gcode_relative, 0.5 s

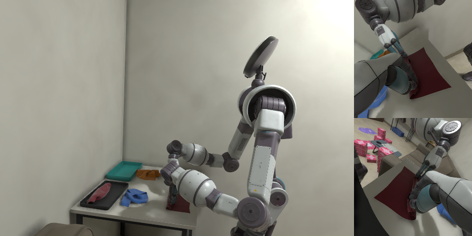R 488 -38 56, 0 1 -100, -11 99 1, 0, tips 22 53 151, 30 70 153, 6 69 153. L 462 130 43, 1 -3 -100, -15 99 -3, 0, tips 20 -53 151, 30 -70 154, 6 -65 152. Base. Camera 266 1400 704, 16 -98 -14, -98 -17 6

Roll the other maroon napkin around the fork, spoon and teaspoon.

T1 G91 G1 X0.0 Y-0.4 Z-0.5
